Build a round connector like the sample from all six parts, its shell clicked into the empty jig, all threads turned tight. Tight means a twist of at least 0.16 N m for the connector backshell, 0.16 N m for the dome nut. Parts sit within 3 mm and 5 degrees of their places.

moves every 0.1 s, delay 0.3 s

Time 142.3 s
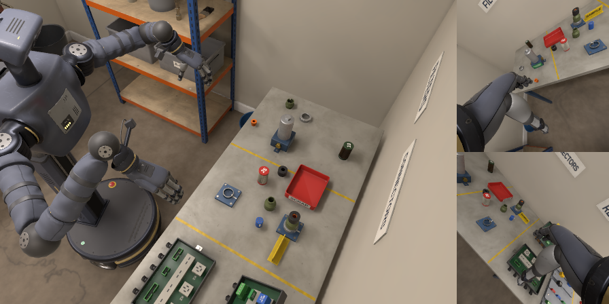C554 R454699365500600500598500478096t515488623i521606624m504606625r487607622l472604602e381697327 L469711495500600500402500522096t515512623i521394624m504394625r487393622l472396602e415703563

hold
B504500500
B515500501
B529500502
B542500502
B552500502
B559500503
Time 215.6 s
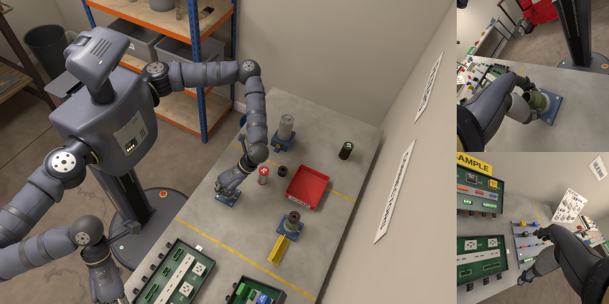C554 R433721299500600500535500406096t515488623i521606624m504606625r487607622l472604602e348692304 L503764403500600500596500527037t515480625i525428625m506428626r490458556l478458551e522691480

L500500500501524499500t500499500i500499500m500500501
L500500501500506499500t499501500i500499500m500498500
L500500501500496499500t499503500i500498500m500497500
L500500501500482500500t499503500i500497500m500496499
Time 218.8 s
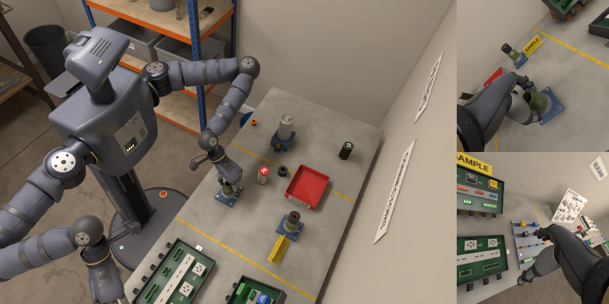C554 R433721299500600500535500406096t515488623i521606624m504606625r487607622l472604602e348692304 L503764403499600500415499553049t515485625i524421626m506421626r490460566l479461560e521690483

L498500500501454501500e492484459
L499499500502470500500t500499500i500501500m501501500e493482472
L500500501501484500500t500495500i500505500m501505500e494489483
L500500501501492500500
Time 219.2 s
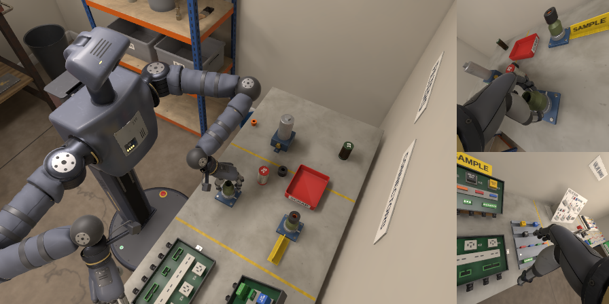C554 R433721299500600500535500406096t515488623i521606624m504606625r487607622l472604602e348692304 L503764403500600499403500475049t515485625i524421626m506421626r490460566l479461560e520692461

Lt500495500i500506500m500506500
Lt499500500i500506500m500506500
Li500501500m500506500
Lt500493499i500503499m500503499r500500499
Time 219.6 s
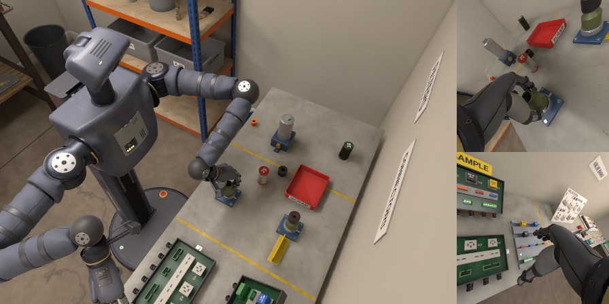C554 R433721299500600500535500406096t515488623i521606624m504606625r487607622l472604602e348692304 L503764403501600500416501446042t515482625i524425626m507425626r490460566l479461560e518687453

Lt501484497i499506499m499505498r500500497l500500497
L499501499499515500500t502476494i499510497m499509496l501500497
L500501499499538500500t501480496i499509498m499508497r500500497
L501500500500553500500t501481496i499510498m500510497r500500497l501499497e505480530
L501500500500558500500t502480495i499511498r500500497
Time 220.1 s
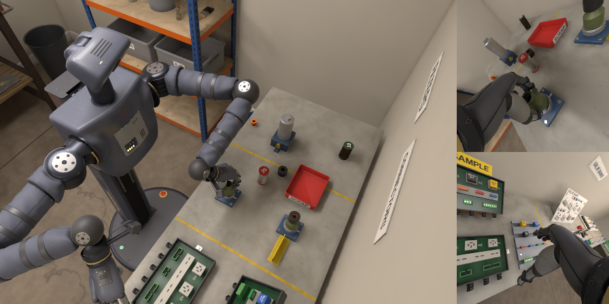C554 R434721299500600500535500406096t515488623i521606624m504606625r487607622l472604602e348692304 L503764403500600500416501446039t515481625i524427625m507427626r490460565l479461559e518687453

L501500500500558500500t502479495r500500497e503483548
L500500500500558500500m500510497r500500497l500500498e501484555
L500500500500558500500l500500498e497484554
L500500500500558500500
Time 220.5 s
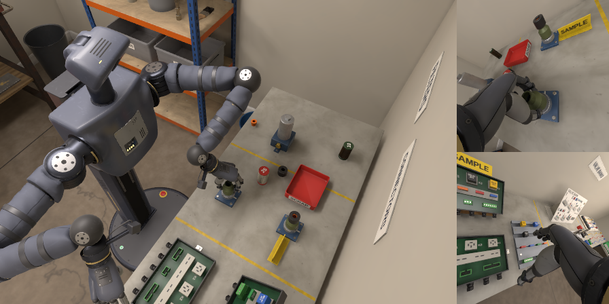C554 R433721299501600500535500406096t515488623i521606624m504606625r487607622l472604602e348692304 L503764403500600500401500511037t515480624i524428625m506428625r490460561l479460555e520681464

L500500500500550500500r500499498l500499498e492481530
L500500500499536501500
L500500500500527501500
L500500500500525501500t501479495i498511498r499499499l500499499
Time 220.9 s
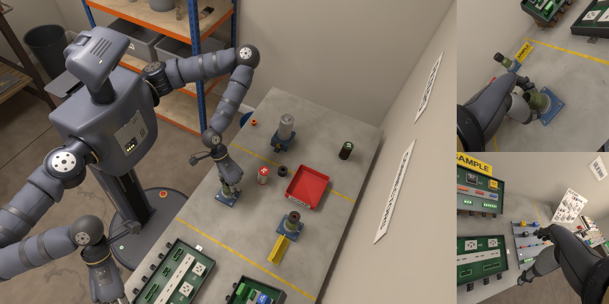C554 R434721299500600500535500406096t515488623i521606624m504606625r487607622l472604602e348692304 L503764403500600501443500582037t516480624i524428625m506428625r491460558l479460553e519674486

L500500501500524500500e494478486
L500500501500519500500e497489491
L500500500500514500500r500498499e499498495
L500500500500512500500e500501499
